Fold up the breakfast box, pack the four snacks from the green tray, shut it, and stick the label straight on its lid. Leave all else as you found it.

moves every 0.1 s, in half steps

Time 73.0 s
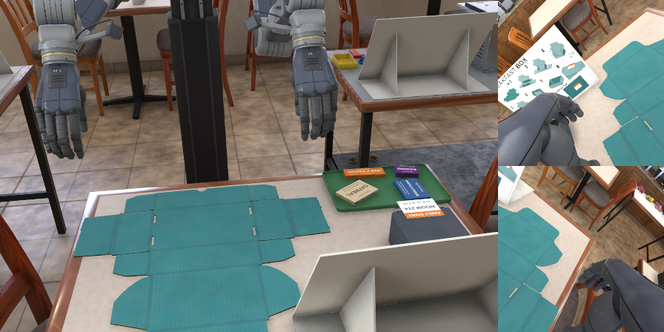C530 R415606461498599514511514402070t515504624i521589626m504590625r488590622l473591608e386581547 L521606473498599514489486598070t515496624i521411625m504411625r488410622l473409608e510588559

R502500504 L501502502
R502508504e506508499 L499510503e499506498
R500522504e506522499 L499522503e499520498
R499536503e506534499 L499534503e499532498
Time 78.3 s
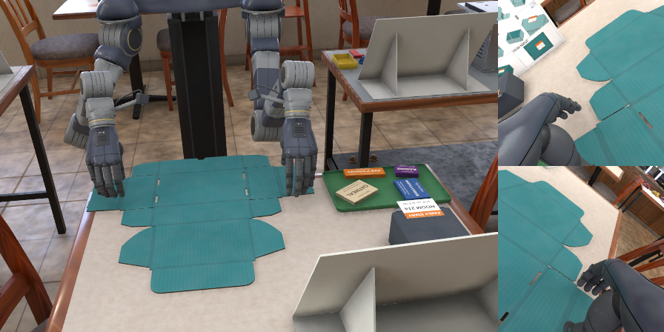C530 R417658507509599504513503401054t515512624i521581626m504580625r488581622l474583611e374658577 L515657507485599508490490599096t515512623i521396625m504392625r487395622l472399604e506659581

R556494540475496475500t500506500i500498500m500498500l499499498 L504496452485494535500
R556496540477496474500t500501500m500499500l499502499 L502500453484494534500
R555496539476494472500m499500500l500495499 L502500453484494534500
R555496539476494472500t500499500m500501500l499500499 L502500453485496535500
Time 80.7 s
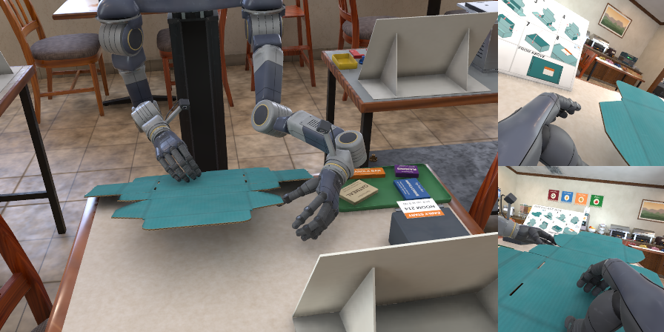C530 R458665528559572462508448415048t516517624i521580626m504580625r488580622l472582609e407674638 L514657468414542470474514595096t515512623i521396625m504393625r487393622l472398604e508649572

Rt496490500r499498500
Rt496490500
Rt495490500
hold
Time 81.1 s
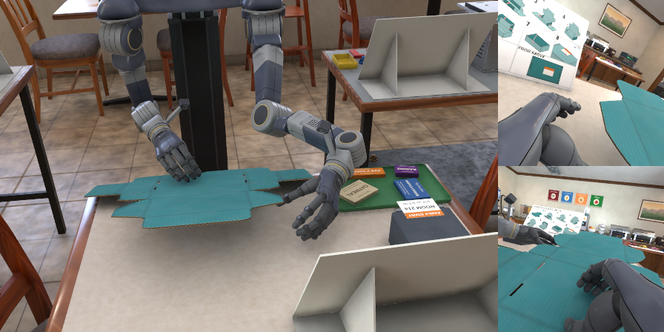C530 R458664528559572462508448415050t516515624i521580626m504580625r487580622l472582609e407674637 L514657468414542470474514595096t515512623i521396625m504393625r487393622l472398604e508649572

hold
Rt495491500r500499500
hold
hold
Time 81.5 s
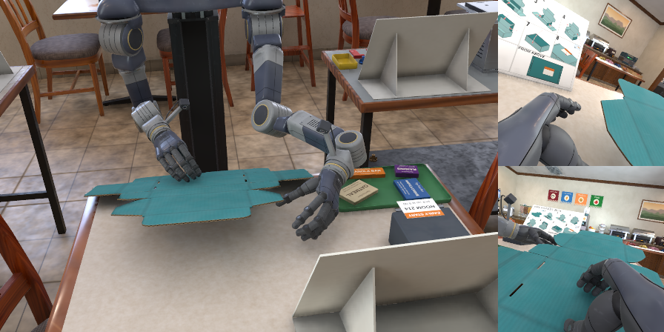C530 R458664528559572462508448415051t516513625i521580626m504580625r487580621l472582609e407674637 L514657468414542470474514595096t515512623i521396625m504393625r487393622l472398603e508649572

hold
hold
Rt494493499
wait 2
Rt494494500r500498500
hold
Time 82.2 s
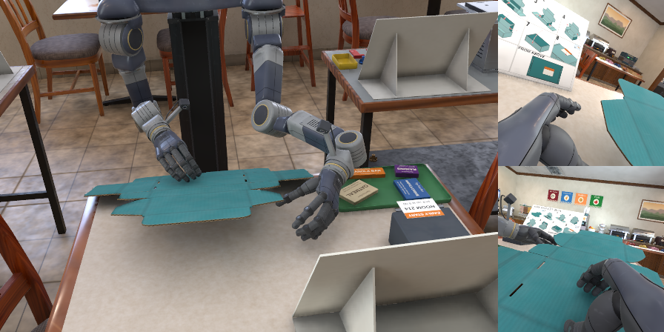C530 R458664528559572462508448415052t515512624i521580626m504580625r488580621l472582609e407674638 L514657468414542470474514595096t515512623i521396625m504393625r487393622l472398603e508649572

Rt494495500 Ll500498499
Rt497498500i500499500r500499500
Rt499505500i500497500m500498500
Rt500510499i500494499m500497499
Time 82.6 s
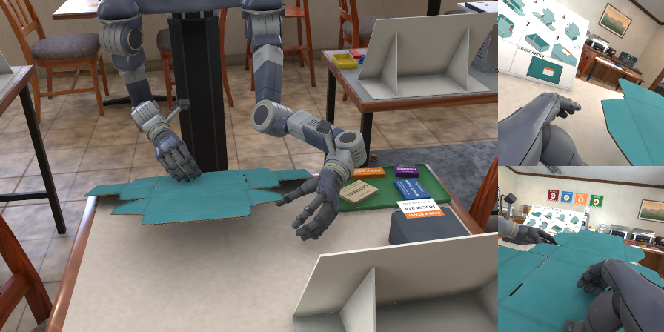C530 R458665528558572462508449415050t516514624i521578626m504579625r488581621l472582609e407674638 L514657468414542470474514595096t515512623i521396625m504393625r487393622l472396602e508649572

Rt500510499i500495499r500499500
Rt499508499i500499500m500499500 L500498500
Rt498501500i500502500m500501500
Rt498498500
Rt498497500i500502500m500501500
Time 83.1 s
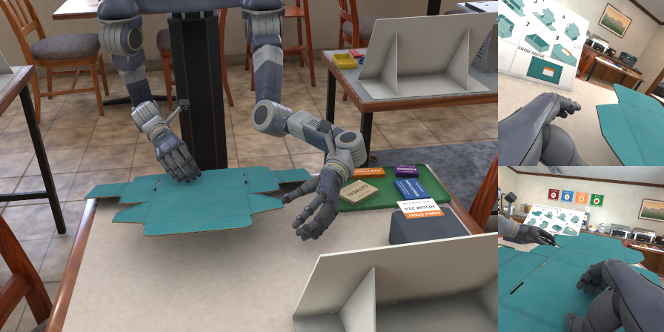C530 R458665528558572463508449414041t518521624i521576625m504578625r488581621l472582609e407674638 L514657468414542470474514595096t515512623i521396625m504393625r487393622l472396602e509649572

Rt497496500 L497500499499500503500
Rt497496501i500502501 L481502481499504514500
Rm500501500 L461504462497508529500
Rt497495501i500501500 L449504457496508531500
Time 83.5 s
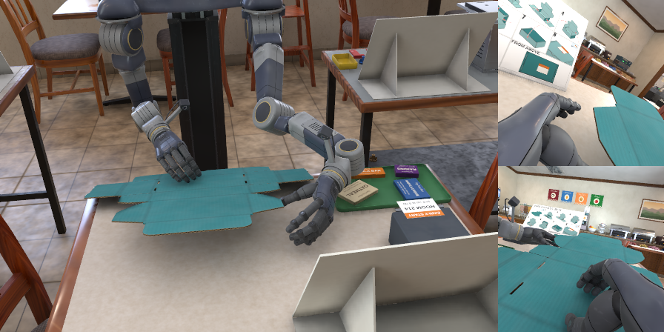C530 R458665528559572463508449415043t518520624i521578626m504578625r488580621l472582609e407674638 L509657464409532473475512596096t515512623i521396625m504393625r487393622l472396602e510645569

L443504462498508526500
R503504496514498501500 L438502474499504514500
R502504492529498503500 L441498488
R501506488537500505500 L460500497
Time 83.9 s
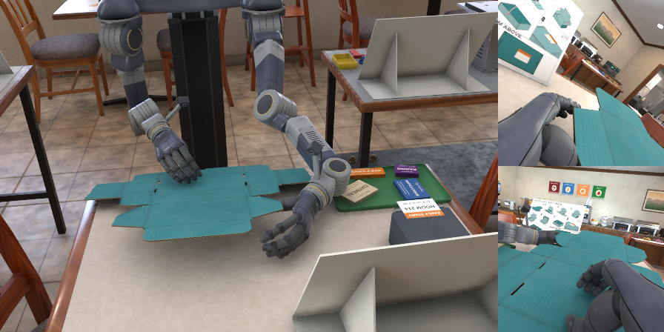C530 R458665528559574468509455411044t516519624i521578625m504579625r488580621l472582609e403676630 L498657458405520476478510597096t515512623i521396625m504393625r487393622l472396602e509641565

R499508489540502506500 L482498501501500502500
R498508492534502504500e436494398 L494482510501504506500
R499510494529500503500e451488417 L493462522503508510500
R498514496524500503500t500498500i500501500 L491444539507512508500
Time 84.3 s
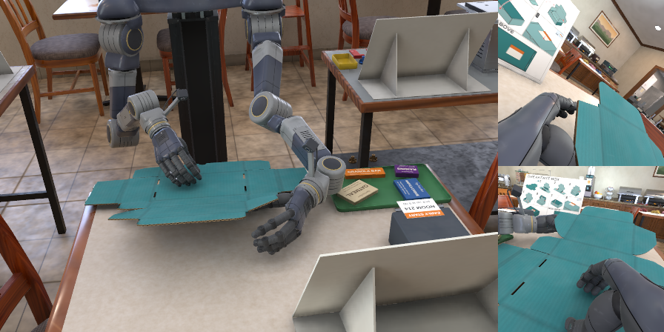C530 R458664526556582487509478403048t515516624i521578625m504579625r490580620l472582609e390675610 L494653460404516479480508598096t513511623i521396625m504393625r487393622l472396602e507642566

R499516498522500504500 L486436553508516502500
R499518498517500502500r498500502 L481440567510518490500t503502499e473518512
Rr497500502 L480448572511520478500t504503499e478512510
L483460573509516470500t505504499
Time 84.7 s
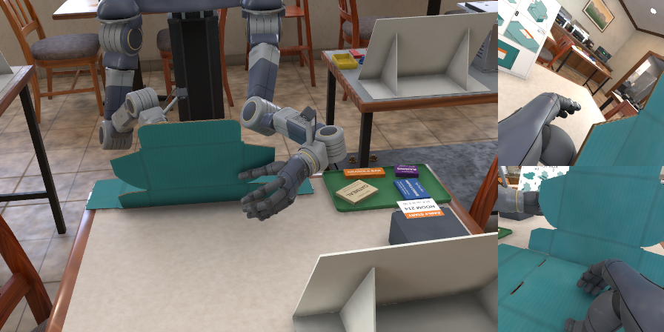C530 R458664526555583493510486402050t515514624i521579625m504579625r490579621l472582609e388674604 L490641474403524492493502600096t513509623i521396625m504393625r487393622l472396602e501646569

Rr496501502 L485472574507510467500t505505498
L489482572504506466500t504504499
Rr496501502 L489492567502502465500t503503499
Rr495501502 L490502567502502465500t504501500
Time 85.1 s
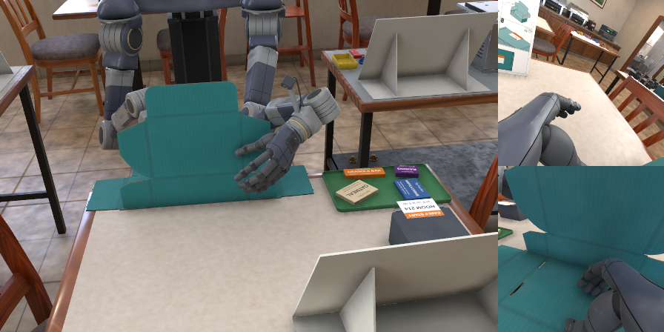C530 R458664526555583494510486402050t515515624i521579625m504579625r490579621l472582609e388674603 L488638489412548497496500600096t517511623i521396625m504393625r487393622l472396602e498652575

L489512567501502468500t503500500
Rr495502501 L491520564501502477500t501500500
Rr494502501 L492524557501502486500t498500500
L494516535501502493500t497500500
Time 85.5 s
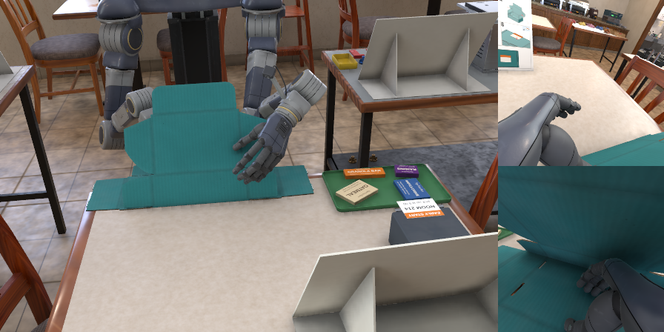C530 R459664526555583493510485402050t515514624i521579625m504579625r488579622l472582609e388674603 L487642503423564497497500600096t519507624i521396625m504393625r487393622l472396602e496659583

L498506513
Lt497501499
hold
Lt496501499
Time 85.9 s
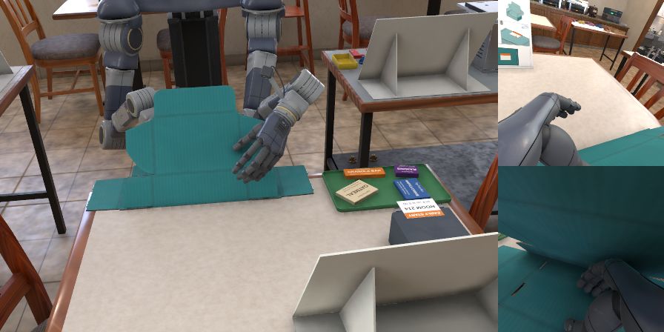C530 R459664526555583493511485402050t515514624i521579625m504579625r487579622l472582609e388674603 L487643505423564498497500600096t518506623i521396625m504393625r487393622l472396602e496660584

Rr495502501 Lt497501500
Lt497501500
hold
Lt497501500
hold
Lt497501500
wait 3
Lt497502499
Rr496502501
hold
Rr496503501 Lt498499501i500502500m500502500r500502500l500501501
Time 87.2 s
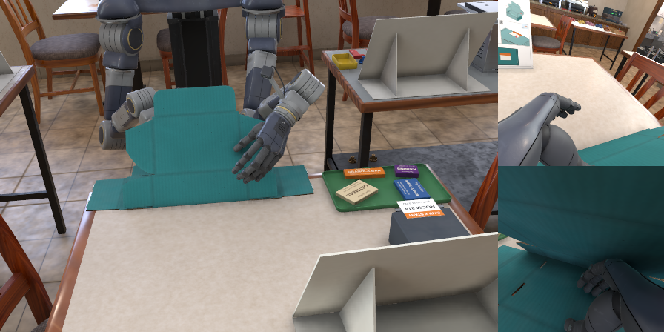C530 R459664526555583493511485402050t515514624i521579625m504579625r487580621l472582609e388674604 L487643505423564498497500600096t516506624i521396625m504393625r487393622l472396602e496660583

L504490473500500509500t499486502i500510501m500511501r500510500l500507504
L508478434498500522500t499485501i500511501m500513501r500512500l500508504
L512476416498500530500t500490499i500508499m500512500r500511500l500508504
L511486419498500535500t500496499i500508499m500511500r500511500l501509504
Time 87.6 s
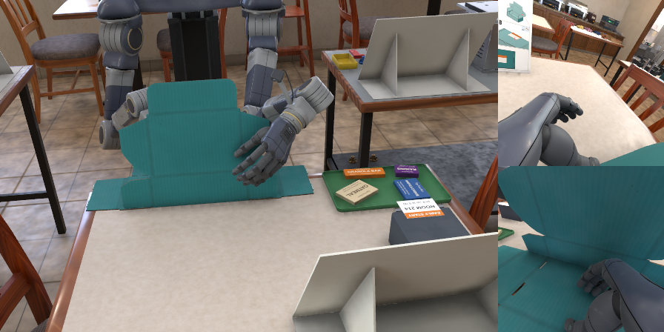C530 R459664526555583493511485402050t515514624i521579625m504579625r487580621l472582609e388674604 L488639493415553498498500600070t515491625i521407626m504406626r488405622l472403606e498654576

L512496425498498535500t500499499i500508499m500510499r500510500l501508503
L512506430497496536500t500493500i500504500m500503500l501507502
L520516432495492532500t501485499i500506501m500502500l500504501
Rr496503502 L536524435494488531500t500501500i500502500m500502500
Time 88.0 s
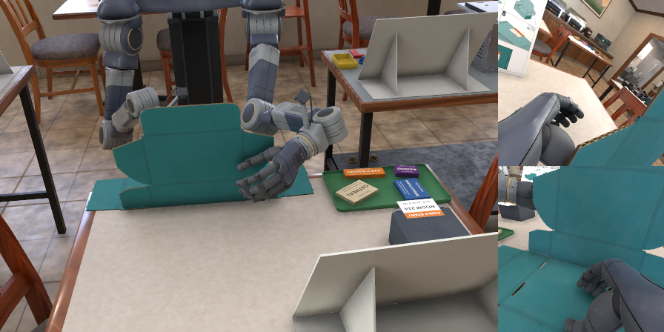C530 R459664526555583493511485402050t515514624i521579625m504579625r487580621l472582609e388674604 L491640478405529496496501600057t515485624i521414625m504413625r488414622l473413609e502647570

L559518457495488521500
L583510485498492508500
L599502503
L601502509
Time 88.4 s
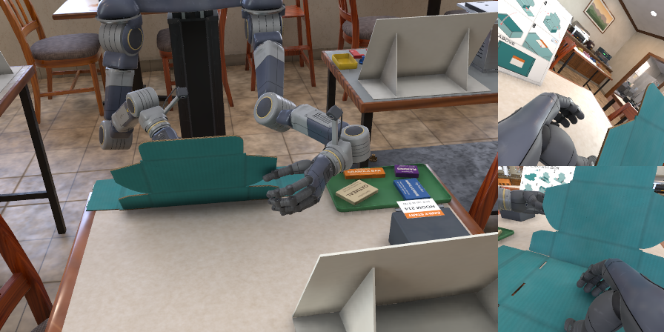C530 R459664526555583493511485402050t515514624i521579625m504579625r487580622l472582609e388674604 L507642472402520491491503600059t515490624i521416625m504416625r488415622l473413610e512642567

L575504521501498488500
L540504537502498474500
L513504545504500466500
L497502545506500465500
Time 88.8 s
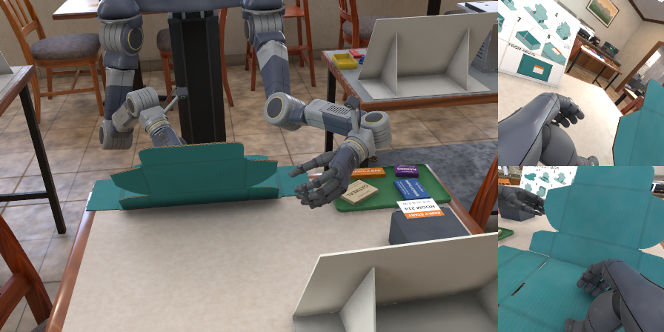C530 R459664526555583493510485402050t515514624i521579625m504579625r487580622l472582609e388674604 L519643478406532490490503599060t515490624i521416625m504416625r488415622l473413610e517643568

L492504545506500465500
L492504545506500465500e479524516
L492504545504500466500
Rr496504501 L490504544504502466500
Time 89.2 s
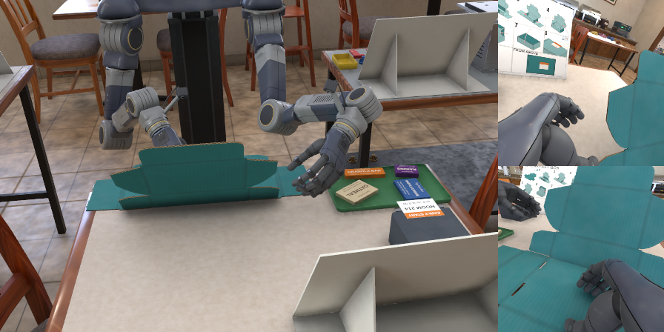C530 R459664526555583493511485402050t515514624i521579625m504579625r487580622l472582609e388674604 L518645489420559491490502599060t515490624i521416625m504416625r488415622l473413610e512650572

L490506544506502465500
L491506543506500465500
L491504543503500464500
L491504543504502466500
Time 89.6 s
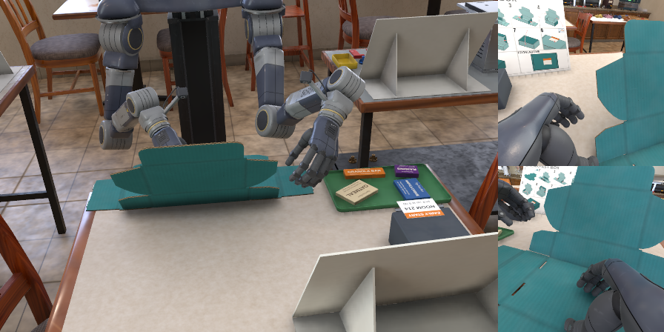C530 R459664526555583493511485402050t515514624i521579625m504579625r487580622l472582609e388674604 L517647499438578493490501599060t515490624i521416625m504416625r488415622l473413610e510655577

L492504532505502475500
hold
hold
hold
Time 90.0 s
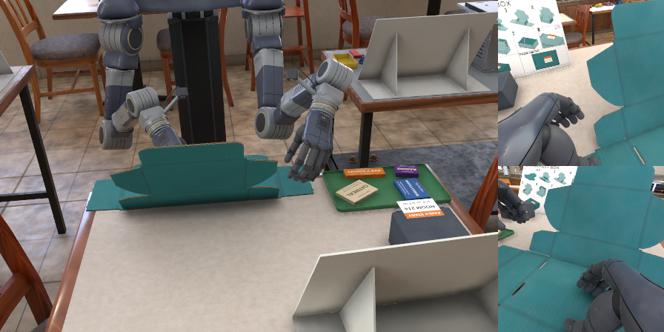C530 R459664526555583493511485402050t515514624i521579625m504579625r487580622l472582609e388674604 L517648503448585495491500600060t515490624i521416625m504416625r488415622l473413610e510656579

L500500500
hold
hold
L500502500
hold
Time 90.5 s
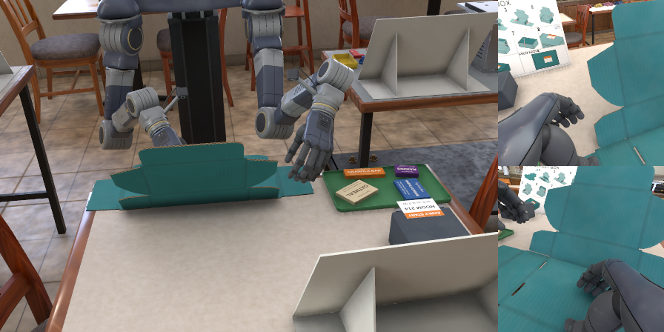C530 R459664526555583493511485402050t515514624i521579625m504579625r487580622l472582609e388674604 L517648503447585495491500600060t515490624i521416625m504416625r488415622l473413610e510656579

L499502498
hold
hold
L498536496
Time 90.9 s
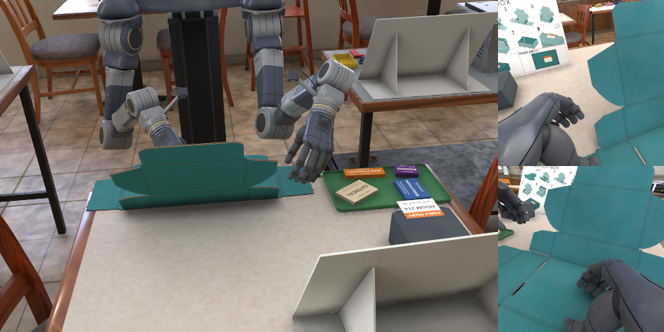C530 R459664526555583493511485402050t515514624i521579625m504579625r487580622l472582609e388674604 L517648503447585495491500600060t515490624i521416625m504416625r488415622l473413610e510656579

L493570492500502500500
L475566491
L455544492
L443526495
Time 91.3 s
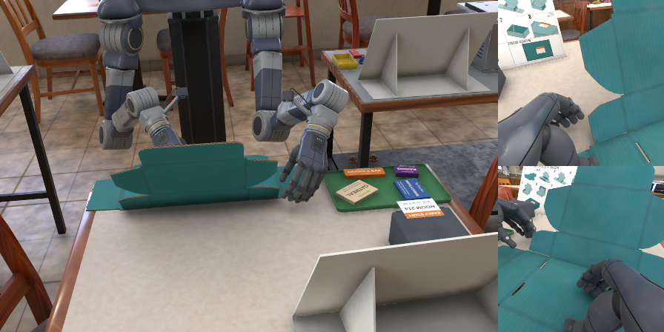C530 R459664526555583493510485402050t515514624i521579625m504579625r488580621l472582609e388674604 L512661501447585496492500600060t515490624i521416625m504416625r488415622l473413610e507661585

L442512502499500498500
L459492525501500493500
L480476547501498486500
L484474550497498477500
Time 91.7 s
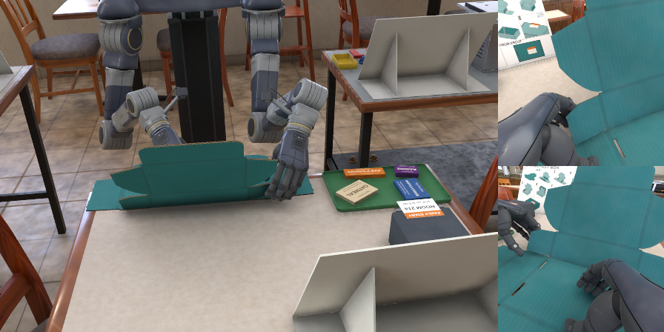C530 R459664526555583493511485402050t515514624i521579625m504579625r488580621l472582609e388674604 L504660506452588495491501600060t515490624i521415625m504416625r488415622l473413610e504665589

L474480541492496473500
L469486530490496469500
L468490522486500466500
L467494515486502466500
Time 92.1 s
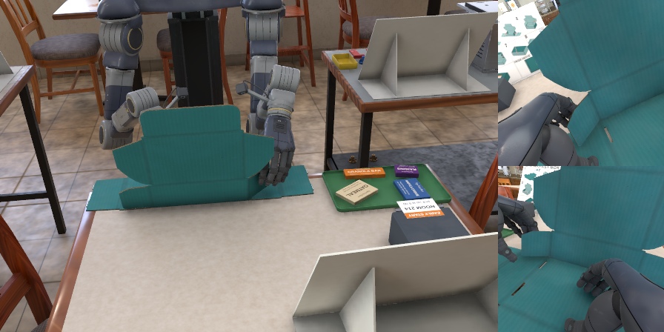C530 R459664526555583493510485402050t515514624i521579625m504579625r488580621l472582609e388674603 L499657513474596487489511599060t515490624i520415625m504416625r488415622l473413610e501668596

L468498513485504467500i501501501
L467502506481506469500i502501501
L464506501477508474500
L458512493473508480500
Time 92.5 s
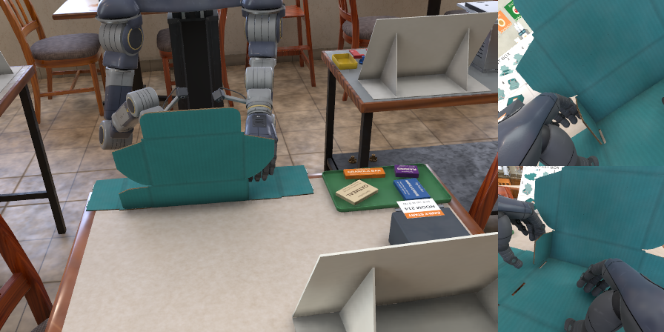C530 R459664526555583493511485402050t515514624i521579625m504579625r488580621l472582609e388674603 L493657514495596473497527596060t515491624i521415626m504416625r488415622l473413610e500672605

Rr495504501 L454520486473506487500
L455524476478504493500
L463524470487502498500i501500499
L480518476i500500499
